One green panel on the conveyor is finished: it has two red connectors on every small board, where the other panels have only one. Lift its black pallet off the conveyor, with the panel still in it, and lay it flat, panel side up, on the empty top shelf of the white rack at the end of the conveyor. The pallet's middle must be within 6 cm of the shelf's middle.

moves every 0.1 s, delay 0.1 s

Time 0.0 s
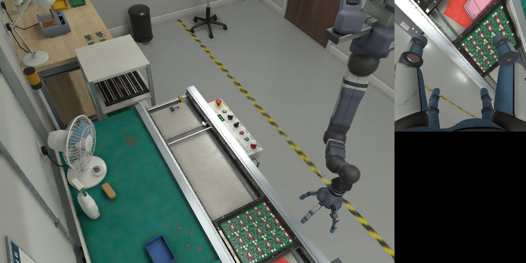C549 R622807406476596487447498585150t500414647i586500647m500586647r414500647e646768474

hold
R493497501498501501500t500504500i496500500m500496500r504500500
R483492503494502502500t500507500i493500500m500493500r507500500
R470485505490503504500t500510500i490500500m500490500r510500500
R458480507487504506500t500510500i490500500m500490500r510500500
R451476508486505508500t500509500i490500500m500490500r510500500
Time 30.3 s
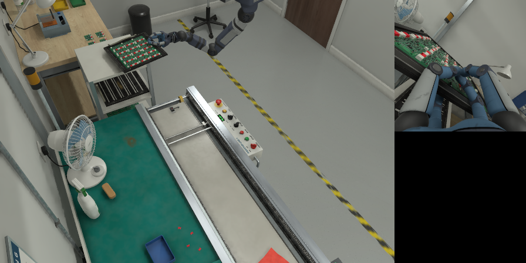C549 R420789690420479444442499582000t500492641i505503640m495501637r462499646e523835734

R486501519498505503500
R488501516497504504500
R490500512497504504500
R492500509
R494499507498502504500
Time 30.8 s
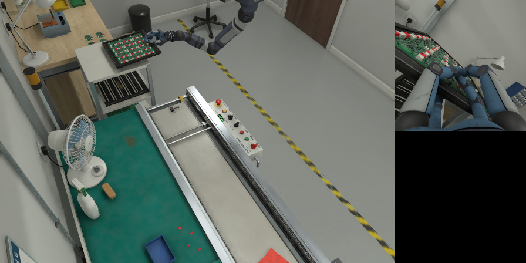C549 R413791700416479450450499586000t500492641i505503640m495502637r462499646e523834737

hold
hold
R499496498499500505500
hold
hold
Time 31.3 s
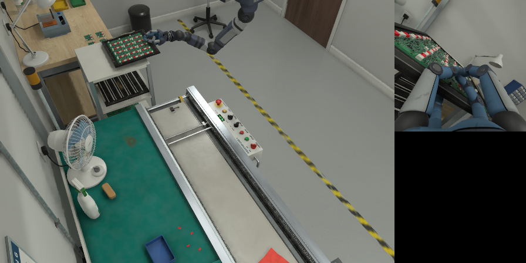C549 R412792702414479453452499588000t500492641i505503640m495501637r462499646e523834737

hold
hold
R499498499
R499500500499499504500
R499501500
R499501500499500503500
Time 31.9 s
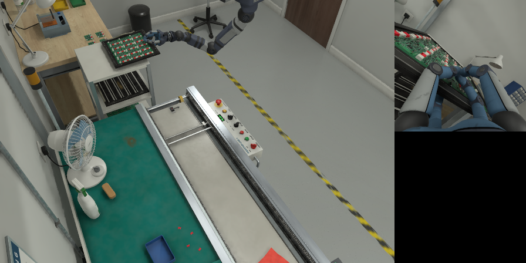C549 R412793702415479452452497587000t500492641i505503640m495501637r462499646e523834737

R499501499
R499501499
R499501499499500503500
R499501499
R499502499
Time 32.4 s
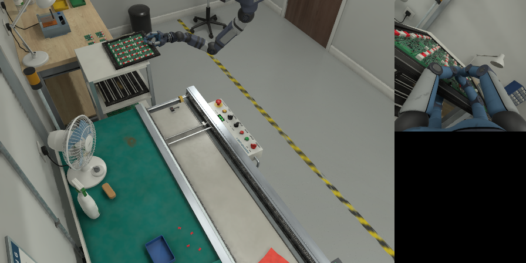C549 R412796702414481452452496588000t500492641i505503640m495501637r462499646e523835737

R499503499
R499503499
R499502500
R499502500
R499503500
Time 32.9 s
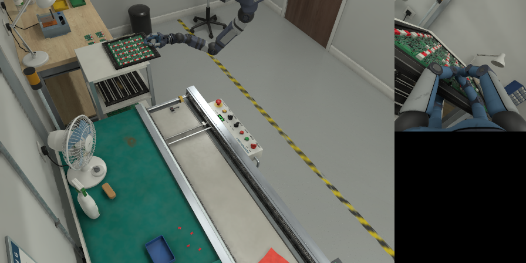C549 R412798702414480452452496588000t500492641i505503640m495501637r464499646e524835737

R499502499
hold
R499496499
hold
hold
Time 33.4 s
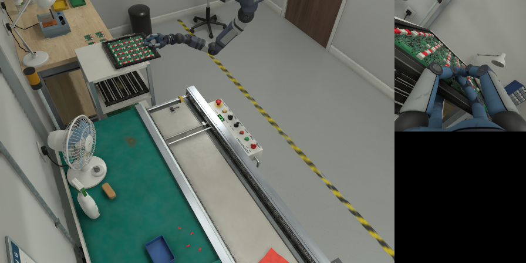C549 R412799702414481452452496588000t500492641i505503640m495501637r465499646e525836737

hold
hold
hold
R499498500498500504500
hold
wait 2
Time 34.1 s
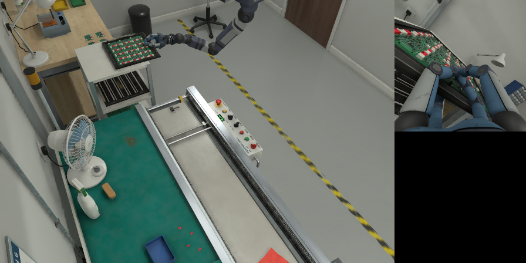C549 R412799702414480452452496588000t500492641i505503640m495501637r465499647e525836737

R499499499501500499500t500509494i485497490m503491494r536501483
R500498499501500498500t500491502i505497501m503510504r519501493
R500497500500500500500t500467507i531497508m503536511r490501501
R501497500500500500500t500453506i556497506m502553510r473501500
R504497502501500498500t500457503i549499504m504555505r471501499
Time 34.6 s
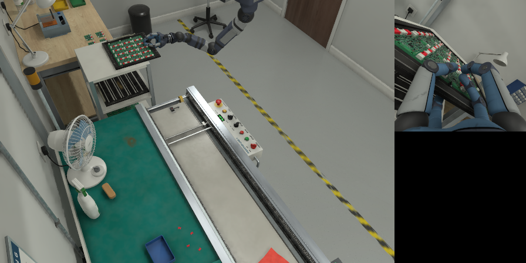C549 R412798702414484452452496587030t500473646i520500645m497519644r461499647e524835737

R509499505502500496500t500472499i532500500m503534500r477501499
R516500508502501494500t500488499r491501499
R521500511502501493500t500496499r499500500
R524500512503501492500m500501500
R524501514504501492500
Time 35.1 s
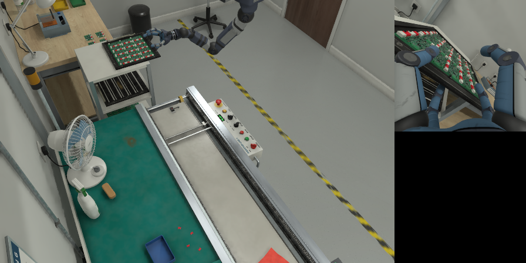C549 R419798706412494452452498588108t500438647i561500647m500562647r437500647e526836740

R521506512504501492500r501500500
R516510509503500492500
R508511504502500494500
R502509502501500496500
R500506499501500497500
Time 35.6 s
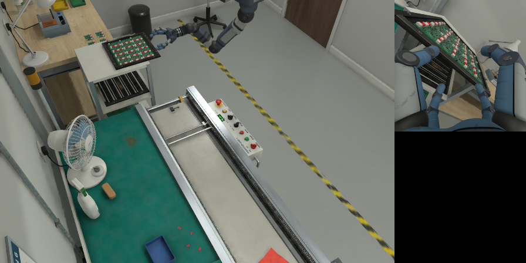C549 R427801711412507454454499589108t500438646i562500647m500562647r438500647e528837744

R500502500
hold
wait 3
R500500500
R500501501
hold
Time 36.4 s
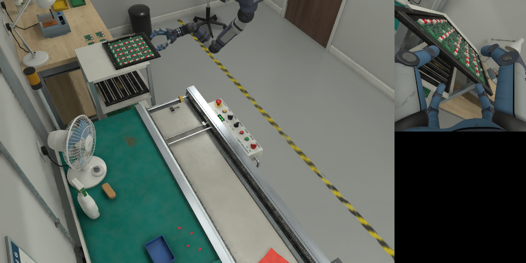C549 R428803711412510454454500589108t500438646i562500647m500562647r438500647e527836744

R500500500
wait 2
R497500499
R495500498
R494500497
R495500497
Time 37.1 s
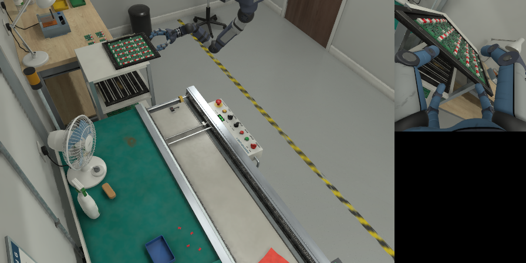C549 R426803710412510454453500589108t500438646i562500647m500562647r438500647e527836744

R495500497
R495500497
R495500497
R494500496500500499500
R490499494
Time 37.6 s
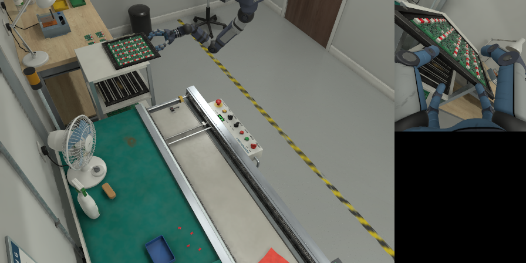C549 R424803709412510454454500589109t500438646i562500647m500563646r438500647e526836743

R487500493
R484500491
R481500489501500499500
R478500488t500501500m500498500
R476500487500500498500t500501501
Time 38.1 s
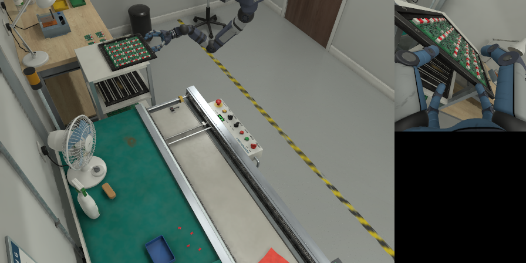C549 R417803705412511454454500589109t500437646i562500647m500563646r438500647e522833741

R476500487
R476500487501500499500
R476500487501500499500t500502500
R476500487501501499500m500499501
R479500488501501499500
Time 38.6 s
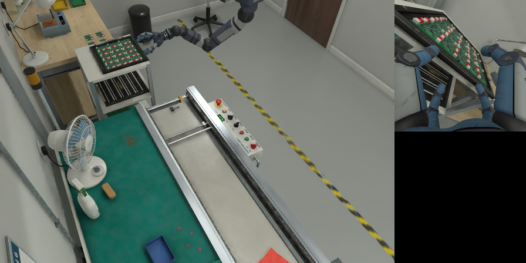C549 R405803699412514454453500588109t500437647i562500647m500562646r438500647e514826736

R483500491
R487500493500500499500m499498500
R490500495
R494500497
hold
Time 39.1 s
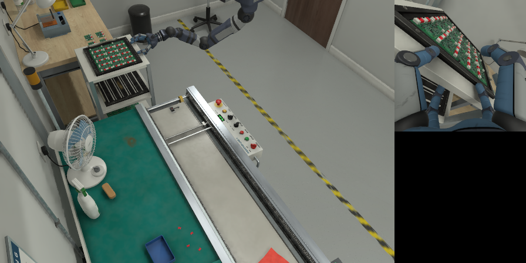C549 R397803695412515454454501589108t500438647i562500647m501562647r438500647e509821733

hold
R509500504
R519499510
R532498518t500499500m499500500
R540497522m500501500
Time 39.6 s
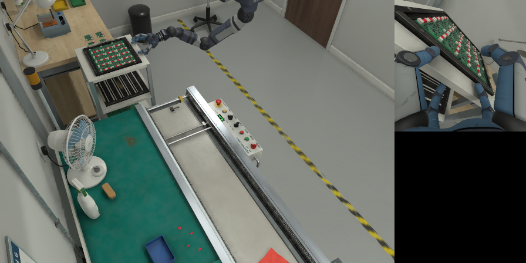C549 R399803695412515454454500589106t500439647i562500647m500561647r438500647e511823734

R545497524m501501500
R544497523m501501500
R535498519
R525499514
R513499507
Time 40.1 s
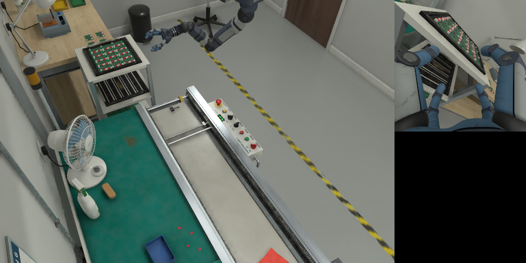C549 R421801707412515455454500589107t500438647i562500647m500562647r438500647e521832743

R505499503
hold
hold
hold
hold
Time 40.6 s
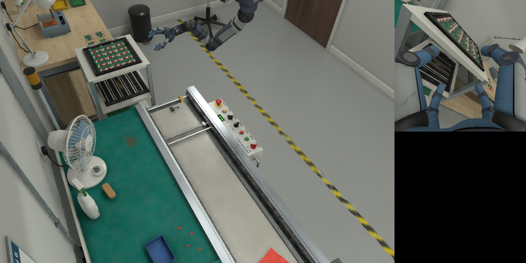C549 R425801709412515454454500589108t500438647i562500647m500562647r438500647e522832745

hold
hold
hold
hold
hold
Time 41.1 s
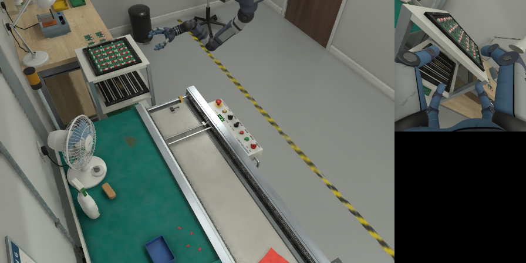C549 R425801709412515454454500589108t500438647i562500647m500562647r438500647e522832745

hold
hold
hold
hold
hold
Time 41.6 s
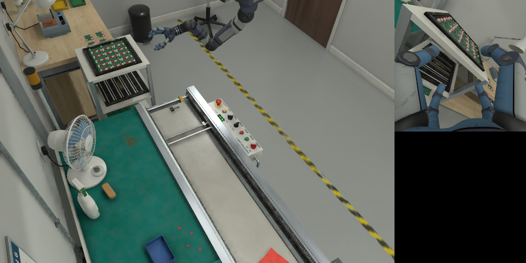C549 R425801709412515454454500589108t500438647i562500647m500562647r438500647e522832745

done
